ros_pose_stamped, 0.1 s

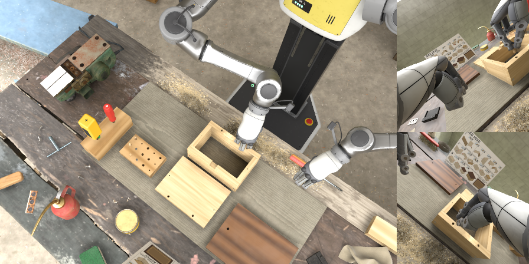R 536 65 949, 0 -1 -100, 99 16 0, 0, tips 17 42 135, 25 56 136, 7 58 136, -11 44 68. L 534 264 944, 29 -18 -94, -91 24 -33, 0, tips 22 -48 87, 19 -52 134, 6 -47 81, -11 -43 72. Base. Camera 999 182 2055, -33 -23 -92, -61 79 2
right_pose: {position: {x: 0.5358, y: 0.0654, z: 0.9492}, orientation: {x: 0.648, y: 0.761, z: -0.003, w: 0.002}}
right_gripper: {position: 0.0000}
right_thumb: {thumb_x: 0.0171, thumb_y: 0.0423, thumb_z: 0.1349}
right_index: {index_x: 0.0254, index_y: 0.0557, index_z: 0.1361}
right_middle: {middle_x: 0.0068, middle_y: 0.0576, middle_z: 0.1358}
right_ring: {ring_x: -0.0105, ring_y: 0.0436, ring_z: 0.0680}
left_pose: {position: {x: 0.5337, y: 0.2636, z: 0.9435}, orientation: {x: -0.592, y: 0.787, z: -0.163, w: 0.061}}
left_gripper: {position: 0.0000}
left_thumb: {thumb_x: 0.0225, thumb_y: -0.0476, thumb_z: 0.0867}
left_index: {index_x: 0.0186, index_y: -0.0516, index_z: 0.1345}
left_middle: {middle_x: 0.0063, middle_y: -0.0467, middle_z: 0.0806}
left_ring: {ring_x: -0.0109, ring_y: -0.0432, ring_z: 0.0718}
base: {forward: 0.0000, left: 0.0000, turn_left: 0.000}

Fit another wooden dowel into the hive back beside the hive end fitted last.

right_pose: {position: {x: 0.5326, y: 0.0698, z: 0.9402}, orientation: {x: 0.648, y: 0.762, z: -0.003, w: 0.001}}
right_thumb: {thumb_x: 0.0180, thumb_y: 0.0463, thumb_z: 0.1338}
right_index: {index_x: 0.0247, index_y: 0.0532, index_z: 0.1353}
right_middle: {middle_x: 0.0067, middle_y: 0.0557, middle_z: 0.1350}
right_ring: {ring_x: -0.0105, ring_y: 0.0430, ring_z: 0.0686}
left_pose: {position: {x: 0.5339, y: 0.2632, z: 0.9436}, orientation: {x: -0.592, y: 0.787, z: -0.163, w: 0.062}}
left_thumb: {thumb_x: 0.0228, thumb_y: -0.0476, thumb_z: 0.0867}
left_index: {index_x: 0.0184, index_y: -0.0514, index_z: 0.1345}
left_middle: {middle_x: 0.0062, middle_y: -0.0466, middle_z: 0.0805}
left_ring: {ring_x: -0.0109, ring_y: -0.0432, ring_z: 0.0717}
